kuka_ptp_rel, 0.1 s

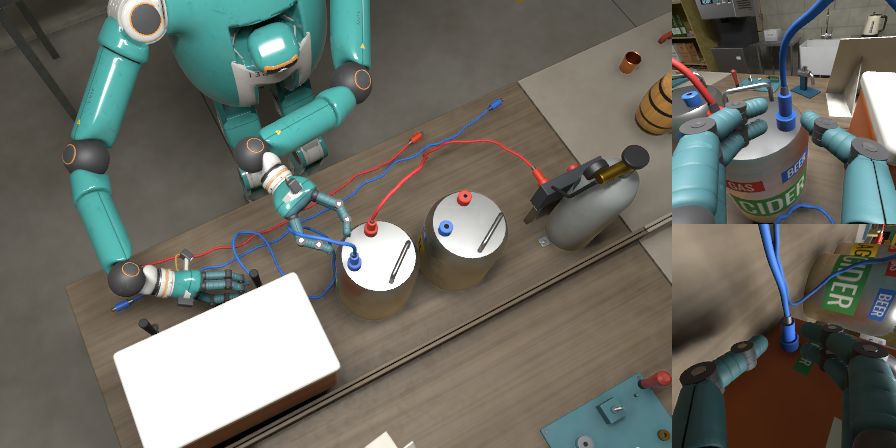R joints 39 52 -17 67 112 -68 -84, 575 -295 912, 36 79 -49, 3 52 85, 31, tips 0 -24 145, 12 23 146, -12 24 146. L joints 77 -5 -49 68 -28 -96 158, 621 -81 1093, 93 32 -17, 30 -95 -12, 31, tips 0 25 145, 12 -23 146, -12 -24 147. Torso joints 484. Base. Camera 1000 -267 2164, -35 17 -92, 45 89 0

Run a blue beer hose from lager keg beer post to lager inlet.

R: PTP_REL {A1 -1.74, A2 2.26, A3 -0.01, A4 3.56, A5 -1.01, A6 1.91, A7 4.32}
R: GRIP(30.4)
L: PTP_REL {A1 -1.27, A2 2.02, A3 0.57, A4 5.74, A5 2.74, A6 -2.03, A7 -4.82}
L: GRIP(30.3)
